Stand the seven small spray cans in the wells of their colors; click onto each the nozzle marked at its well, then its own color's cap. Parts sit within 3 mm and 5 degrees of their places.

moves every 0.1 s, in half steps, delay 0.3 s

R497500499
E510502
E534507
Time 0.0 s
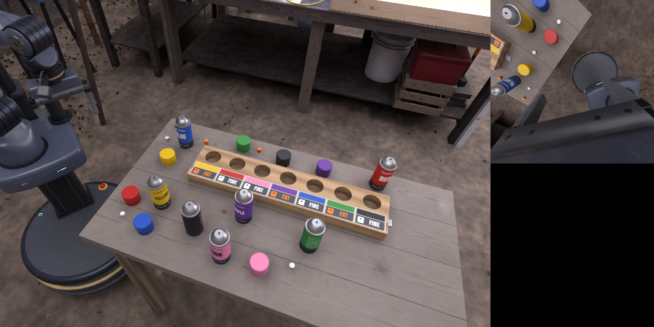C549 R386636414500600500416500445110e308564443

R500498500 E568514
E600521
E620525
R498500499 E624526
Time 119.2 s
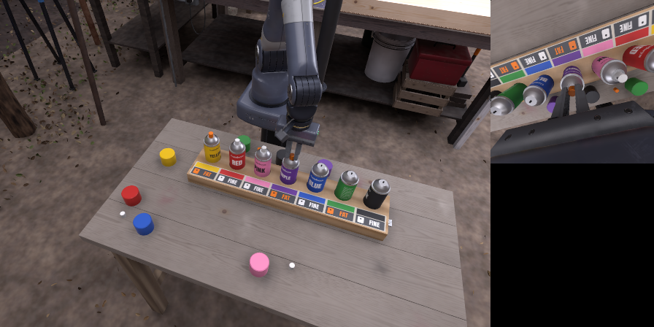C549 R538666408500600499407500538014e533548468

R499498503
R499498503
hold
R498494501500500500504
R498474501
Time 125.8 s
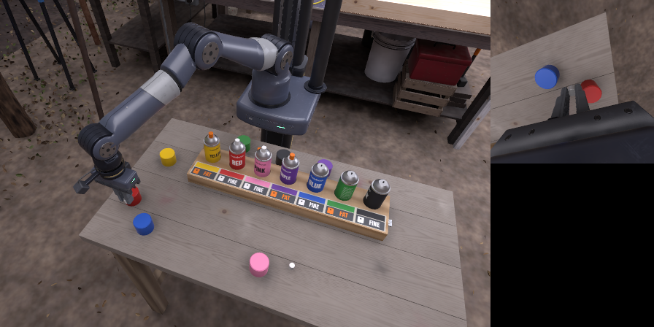C549 R421679381500600500408500538014e475592439

R606480518
R608480517
R606480518
R606480518
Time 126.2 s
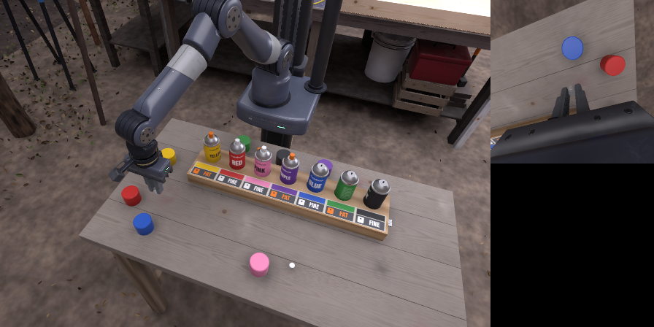C549 R444672384500600500408500539014e488574443

R606480518
R606480518
R606480518
R605480516
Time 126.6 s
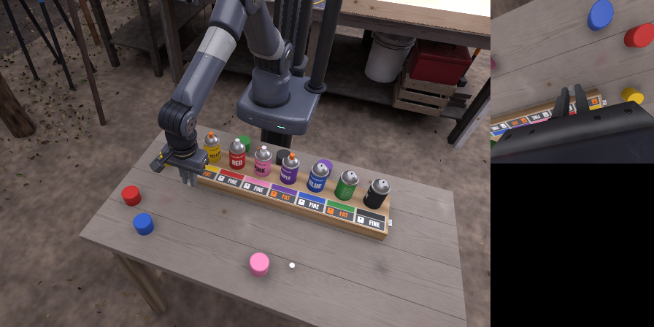C549 R467668387500600500408500539014e502563448

R604480517
R606480518
R606480518
R604480517
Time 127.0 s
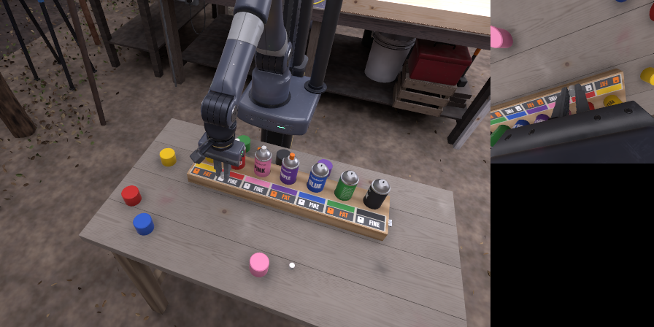C549 R491664390500600500408500539014e514556454

R606480518500498500500
R606480518
R605480516
R604480517
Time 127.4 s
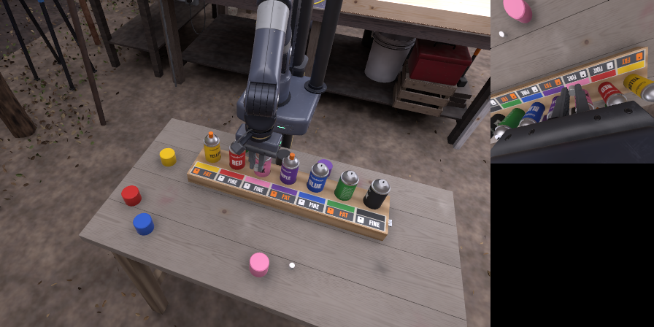C549 R514660394500600500408500539014e524552460

R604482517
R601484515
R587498513
R566512510
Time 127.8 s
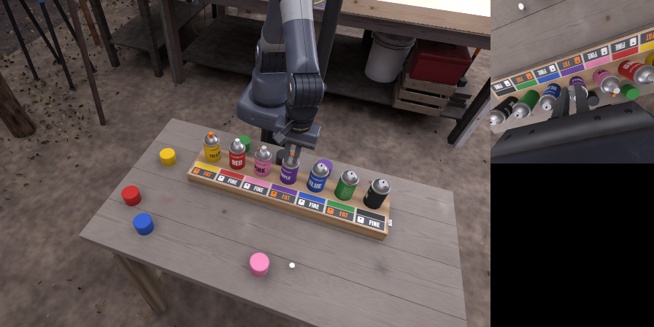C549 R538656397499600500407499538014e532549465

R542522507
R517522504
R503514503
hold
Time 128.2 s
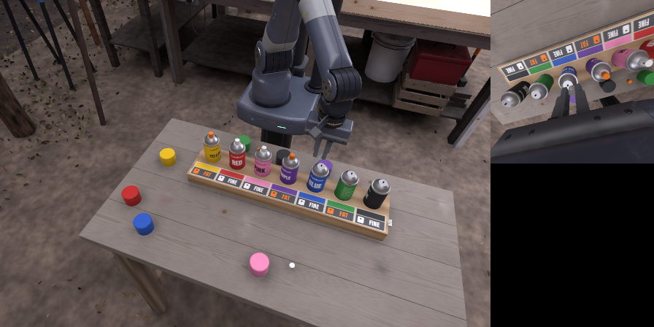C549 R557656399499600500407499538014e539550466

hold
hold
hold
hold
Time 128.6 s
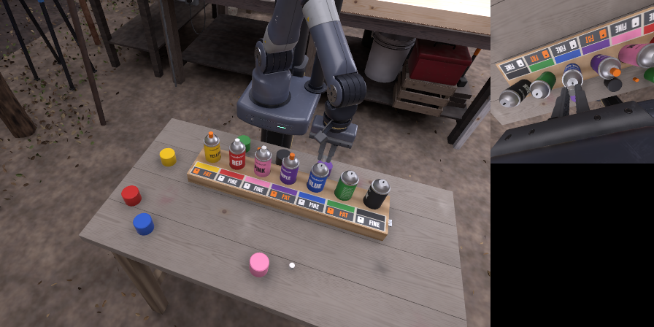C549 R560659400500600500407500538014e540550464

R494500500
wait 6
R499508503
R499518503
R500518500
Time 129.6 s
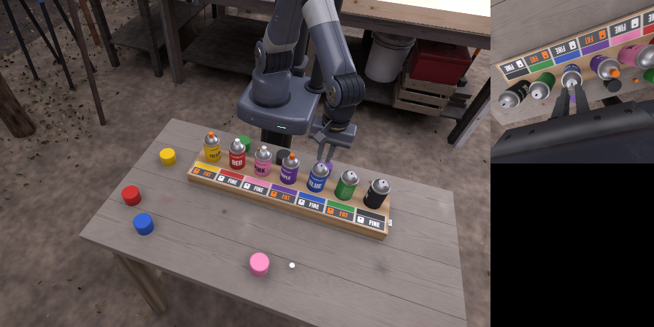C549 R559659400500600500407500538014e540550464

R500514500
R499514503
R497516503
R499524503
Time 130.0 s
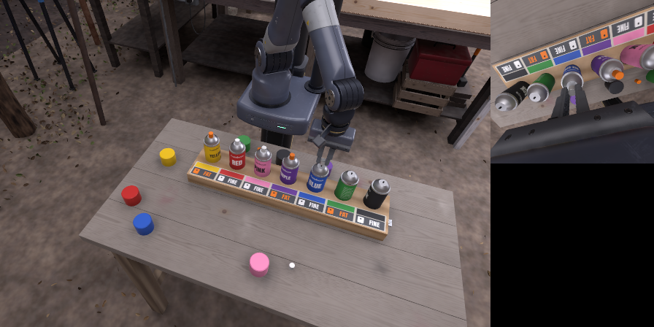C549 R559662400500600500407500538014e540551463

R499534503
R499532503
hold
hold
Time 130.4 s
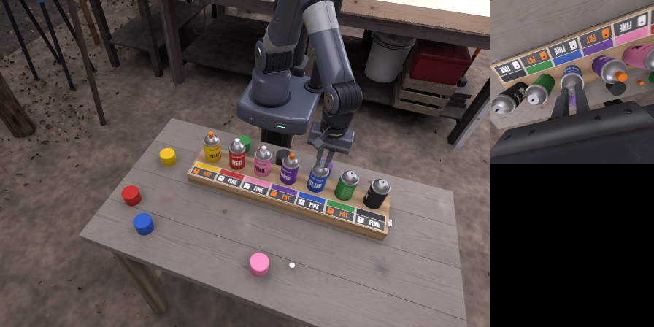C549 R559665400500600499407500538014e541552461

hold
R499510503
R499500503502500499518
R499498503
hold
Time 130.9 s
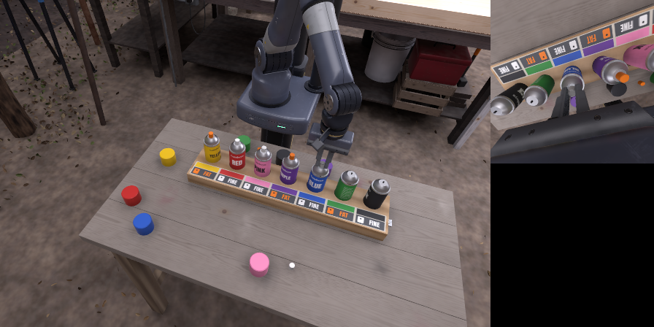C549 R559666400500600499407500538014e541552460

hold
R498492501500500500504
R496470501
R492448507500504500500
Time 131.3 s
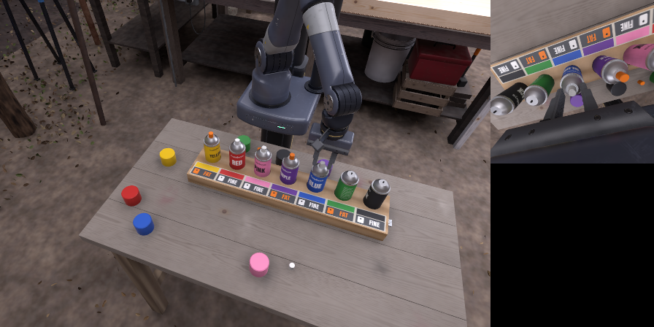C549 R559666400500600500407500538032e541552461

R473446530500518500500
R451456554500534500500
R435486574500546500500
R430518578500548500500
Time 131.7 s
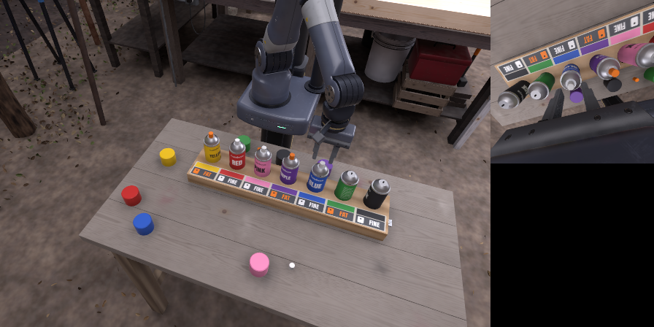C549 R558658401500600500409500541036e540550464

R427534581500550500500
R430538578500550500500
R430542578500550500500
R430546578501548502500
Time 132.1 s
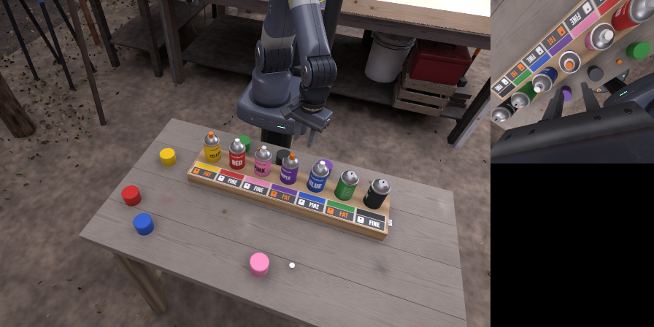C549 R544658417500600500427501569036e533545479

R433554574501546502500
R439564568500542500500
R448578558500538500500
R457586548501530502500
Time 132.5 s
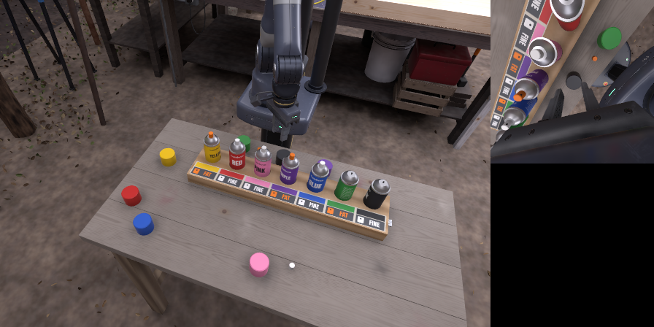C549 R530667434500600500458501591036e530544487

R470580532501520502500
R482572520500512500500
R491554510
R497534503
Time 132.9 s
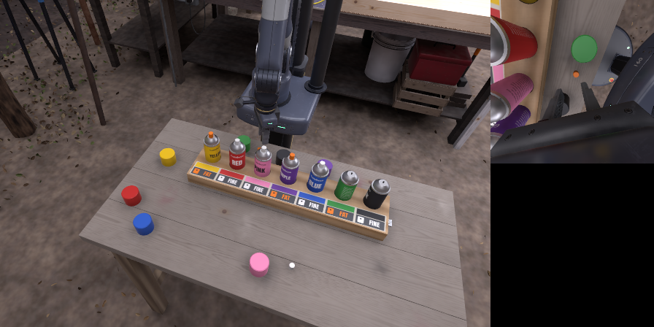C549 R519685446500600500483500599036e525546476

R499516503
hold
hold
R500498500500502500500
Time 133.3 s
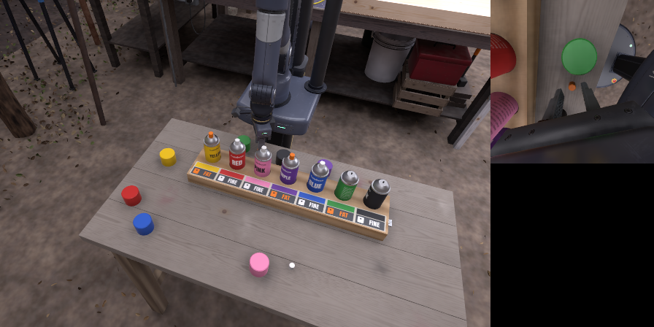C549 R518695447500600500486500599036e520553459

hold
hold
R498500501
hold
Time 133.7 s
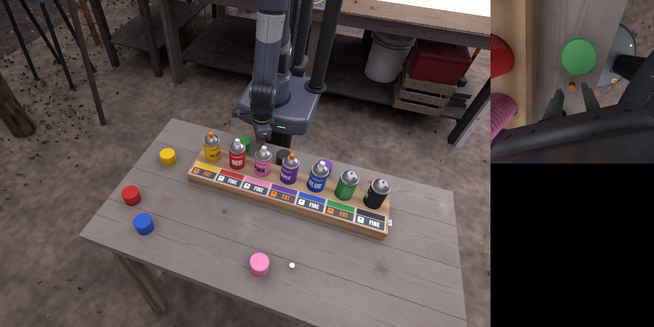C549 R518695447500600500487500599036e520553458

R500502500
R500506500
R498510501
R498510501
R501510502
R501510502
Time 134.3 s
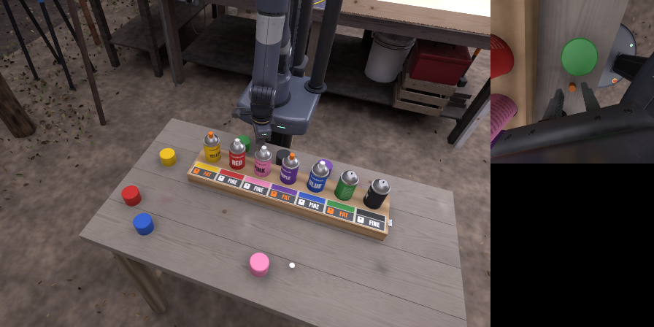C549 R518696447500600500487500599036e520554457

R499512503500500500471
R498510501
R499506498
R500502500
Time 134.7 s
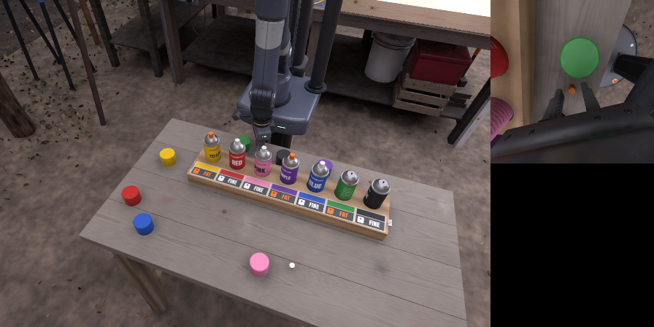C549 R518698447500600500487500599036e519556454

hold
hold
hold
hold
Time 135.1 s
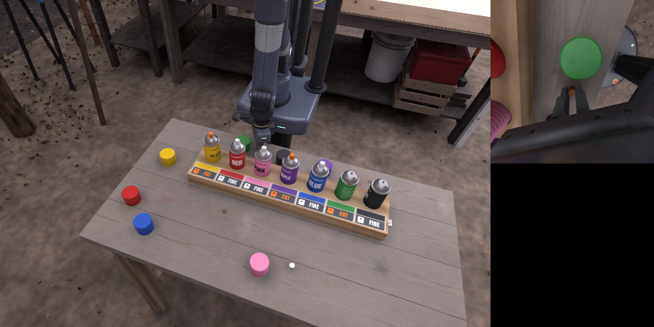C549 R518700447500600500487500599014e519557451

R501500502
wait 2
R500482500
R502460499500498500500
R509436494500496500500
R516420487500492500500
R529412475500486500500
